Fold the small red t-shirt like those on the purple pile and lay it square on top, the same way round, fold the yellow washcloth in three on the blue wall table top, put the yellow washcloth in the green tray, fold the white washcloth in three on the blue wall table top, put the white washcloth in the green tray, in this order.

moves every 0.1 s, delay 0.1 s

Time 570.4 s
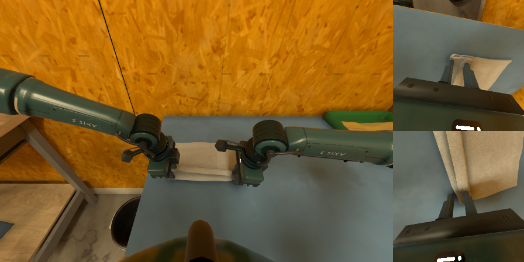C540 R529609320487598518506483598024e608549290 L479610325515597516507483598024e406519302

R501501504497500500500 L501501504497500501500
R500501504498500500506 L501501503497500501506
R500501504498500500500 L500501504
R500501504 L500501504498500500500
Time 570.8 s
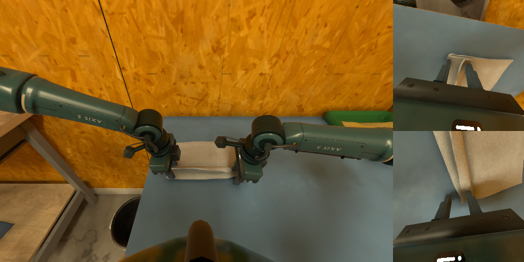C540 R529609321487598514506487599035e608549290 L479610327515598512507487599036e407520303

R501501503
hold
hold
hold
L500500501497500500500
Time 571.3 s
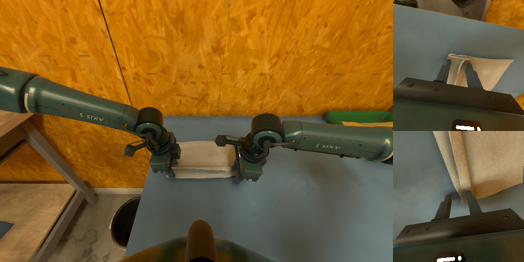C540 R529609322487598514506487599035e608549291 L479610327515598511507488599036e407520303

L500499501493500500497
L500499501491500501500
L500499501492500501493
L501499502495500500500
